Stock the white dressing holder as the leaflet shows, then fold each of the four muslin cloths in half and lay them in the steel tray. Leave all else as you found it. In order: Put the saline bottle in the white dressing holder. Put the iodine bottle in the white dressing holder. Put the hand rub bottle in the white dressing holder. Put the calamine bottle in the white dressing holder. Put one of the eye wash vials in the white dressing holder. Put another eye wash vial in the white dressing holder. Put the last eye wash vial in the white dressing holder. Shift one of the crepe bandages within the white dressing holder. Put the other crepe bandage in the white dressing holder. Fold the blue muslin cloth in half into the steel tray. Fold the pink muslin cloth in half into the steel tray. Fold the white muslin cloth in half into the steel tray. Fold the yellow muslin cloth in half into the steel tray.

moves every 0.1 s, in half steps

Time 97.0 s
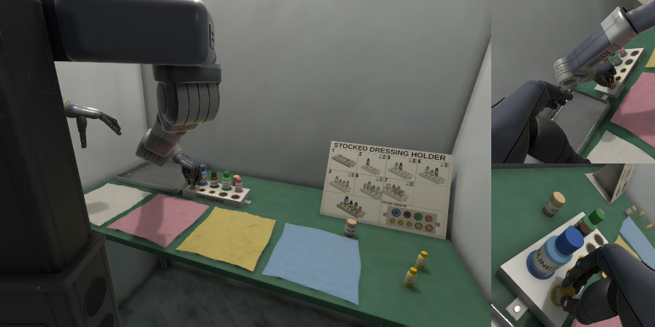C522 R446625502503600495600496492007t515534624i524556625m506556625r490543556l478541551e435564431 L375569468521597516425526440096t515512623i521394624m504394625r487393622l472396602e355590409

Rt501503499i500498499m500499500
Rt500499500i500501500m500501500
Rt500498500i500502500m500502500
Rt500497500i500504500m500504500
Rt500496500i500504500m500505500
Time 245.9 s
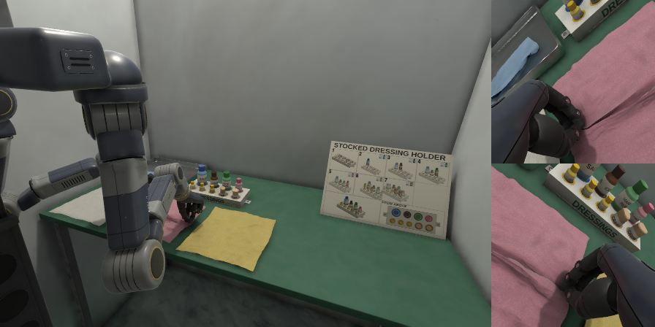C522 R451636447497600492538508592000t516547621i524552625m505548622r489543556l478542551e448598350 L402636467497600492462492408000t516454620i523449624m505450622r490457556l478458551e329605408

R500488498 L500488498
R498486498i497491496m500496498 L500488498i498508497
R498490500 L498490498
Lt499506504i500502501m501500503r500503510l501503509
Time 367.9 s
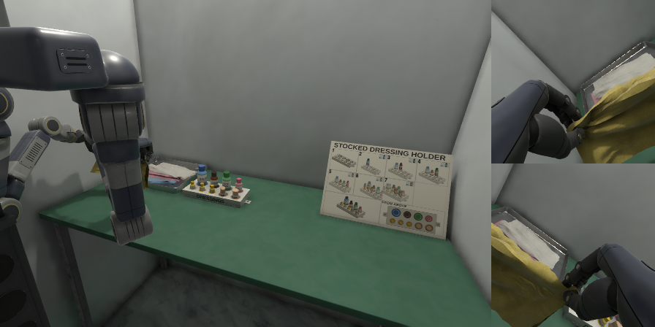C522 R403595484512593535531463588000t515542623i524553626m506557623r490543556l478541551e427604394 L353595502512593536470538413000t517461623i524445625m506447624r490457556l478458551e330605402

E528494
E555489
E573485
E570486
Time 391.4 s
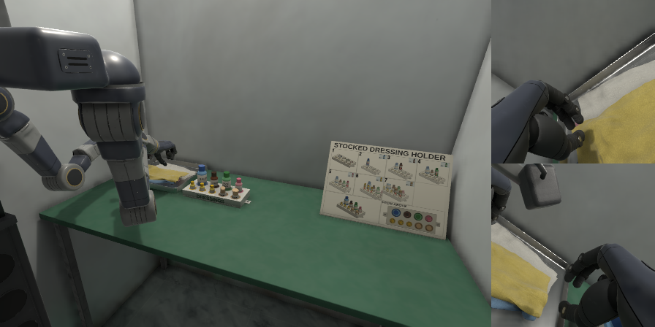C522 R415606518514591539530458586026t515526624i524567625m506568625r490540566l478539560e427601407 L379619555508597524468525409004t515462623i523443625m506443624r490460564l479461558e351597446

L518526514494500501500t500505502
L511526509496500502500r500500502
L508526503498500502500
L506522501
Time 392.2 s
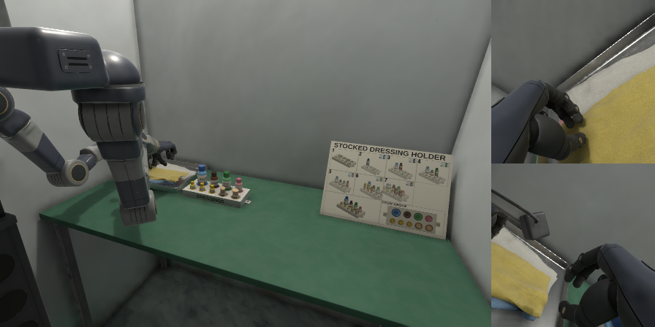C522 R415606518514591539530458586026t515526624i524567625m506568625r490540566l478539560e427601407 L383630559507598520467521408012t515467625i523440625m506439625r490460566l479461560e352595449

L498508502
L498508502
L498508502
L498506502
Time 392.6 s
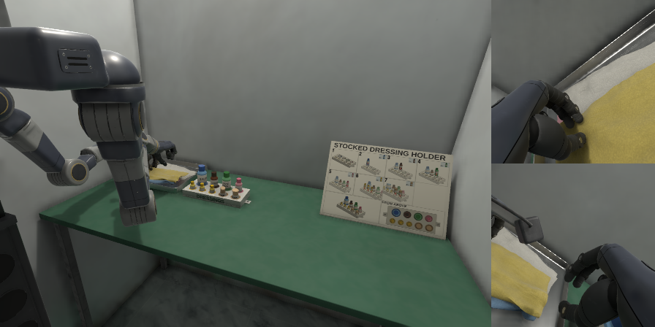C522 R415606518514591539530458586026t515526624i524567625m506568625r490540566l478539560e427601407 L382632560507598520468522408012t515467625i523440625m506439625r490460566l479461560e352594450

L498506500
L498506500
L498506500
L500506500
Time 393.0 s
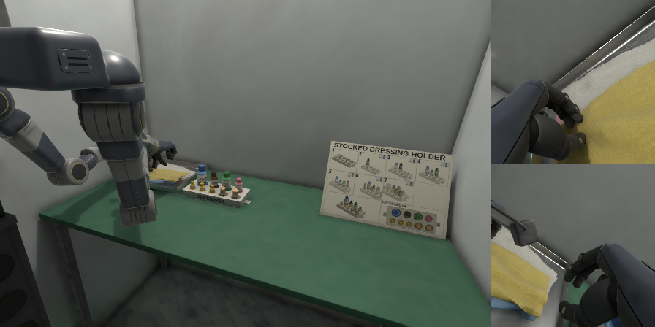C522 R415606518514591539530458586026t515526624i524567625m506568625r490540566l478539560e427601407 L382634560507598520468522408012t515467625i523440625m506439625r490460566l479461560e352594450

L500504500t500500499
hold
hold
hold
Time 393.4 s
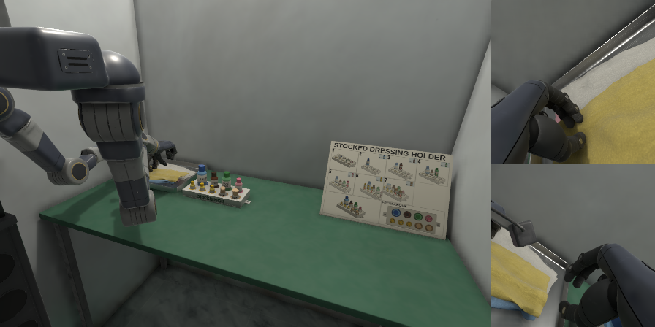C522 R415606518514591539530458586026t515526624i524567625m506568625r490540566l478539560e427601407 L382634561507598520468521408012t515467624i523440625m506439625r490460566l479461560e352594451

R500492482t500495500i500504500m500504500 L500488498t499506500i500494500m500495500
R500486464t500487500i500513500m500513500 L500474496t499516500i500486500m500487500
R499486458t500480500i500520500m500520500 L497464494t500524500i500479500m500479500
R499486458t500478500i500522500m500522500 L495460489502500500500t500525500i500475500m500475500
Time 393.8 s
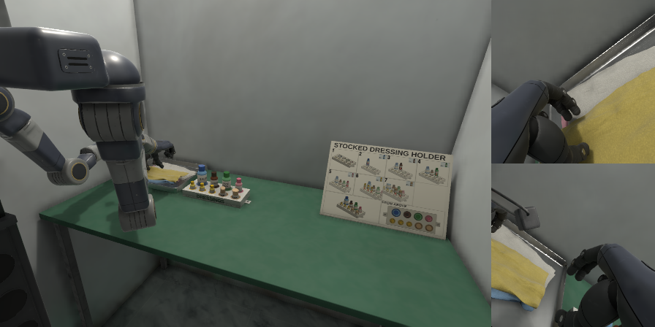C522 R415604511514591539530458586058t515511625i524584626m506584625r490540566l478539560e428602403 L381629560507598521468522408048t515485624i524422625m506422625r490460566l479461560e352594451

R499486458 L488450483506500497500t500520500i500479500m500479500
R497486460 L481442476508500497500
R497486460 L476440467508500497500
R499486458 L473444457510500497500
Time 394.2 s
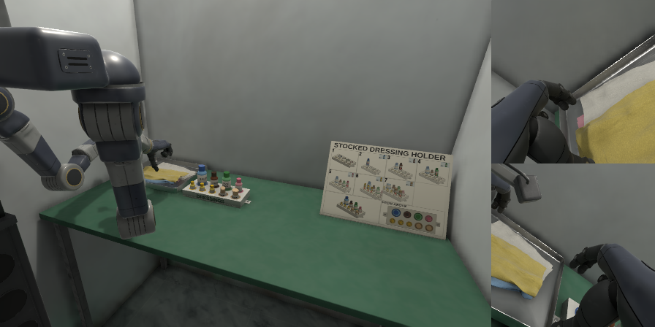C522 R415601502514591539530458586080t515499624i524594625m506594625r490540566l478539560e429604397 L377617554509596526468528409080t515501624i524406625m506406625r490460566l479461560e350597446

R499488458 L469448441510500497500
R499490458 L465452428510500497500
R501494458 L462456424509500495500
R501496458 L462458422509500495500
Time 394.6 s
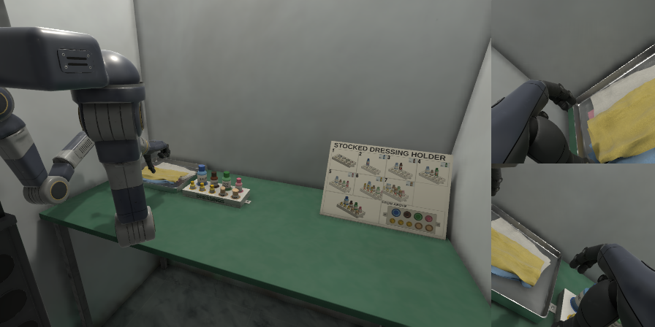C522 R415599493514591539530458586080t515499624i524594625m506594625r490540566l478539560e430605391 L369606539512593534469536412080t515501624i524406625m506406625r490460566l479461560e344603433

R501496458498500502500 L464464420508500497500
R501496458 L466472418506500499500
R501496458 L467480413
R499494458 L467486411
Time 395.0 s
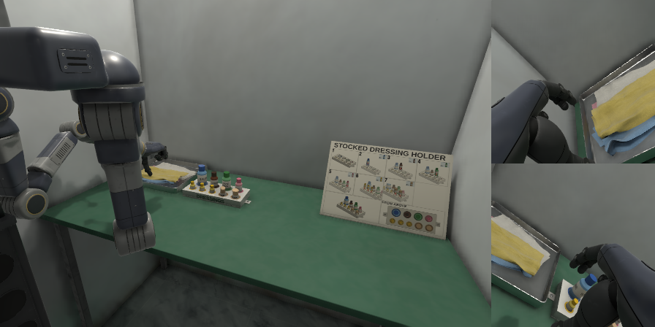C522 R415598484514591539531459586080t515499624i524594625m506594625r490540566l478539560e432606385 L362600521513592538470540414080t515501624i524406625m506406625r490460566l479461560e337606418

R499496456 L467488411500500498500
R501496456 L469488411
R501496458498500500500 L469488409500500500500
R499496462 L472490417
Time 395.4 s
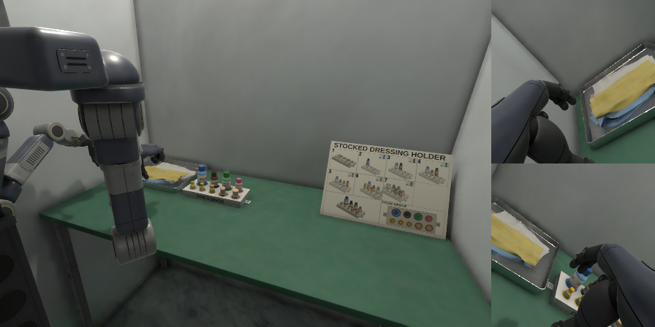C522 R415598475513591538531460586080t515499624i524594625m506594625r490540566l478539560e435606378 L355598502513591539470541414080t515501624i524406625m506406625r490460566l479461560e329604399

R499496476 L482494450500500500500
L494498483
R502500500
hold
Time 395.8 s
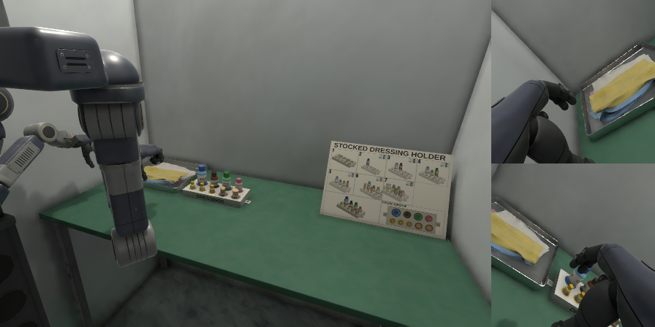C522 R415597473513592538531460586080t515499624i524594625m506594625r490540566l478539560e435606376 L353597498513591539470541414080t515501624i524406625m506406625r490460566l479461560e326602391

hold
hold
R500498496 L500500496
L498502496
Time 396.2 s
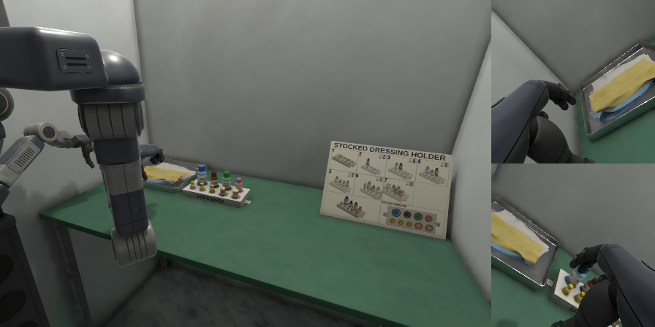C522 R415597473513592538531460586080t515499624i524594625m506594625r490540566l478539560e435606376 L353597498513591539470541414080t515501624i524406625m506406625r490460566l479461560e326602391

hold
hold
hold
hold
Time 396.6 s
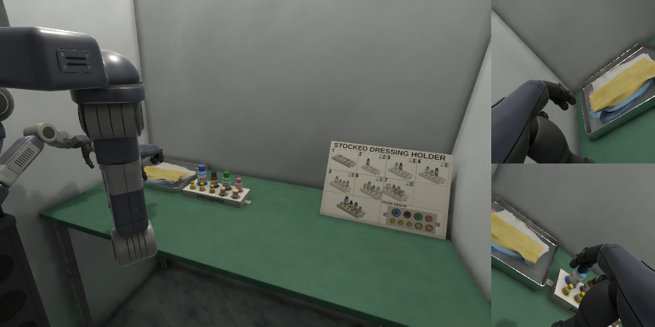C522 R415597473513592538531460586080t515499624i524594625m506594625r490540566l478539560e435606376 L353598498513591539470541414080t515501624i524406625m506406625r490460566l479461560e326602391

hold
hold
hold
hold
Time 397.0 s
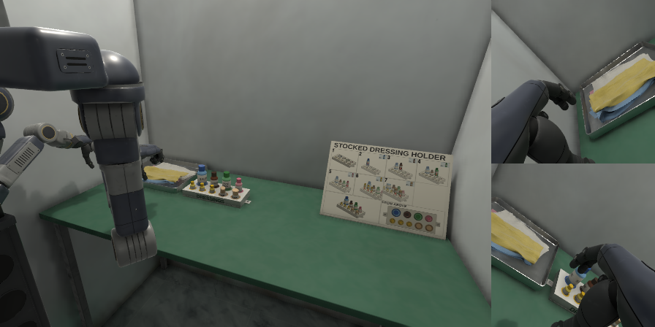C522 R415597473513592538531460586080t515499624i524594625m506594625r490540566l478539560e435606376 L353598498513591539470541414080t515501624i524406625m506406625r490460566l479461560e326602391

done
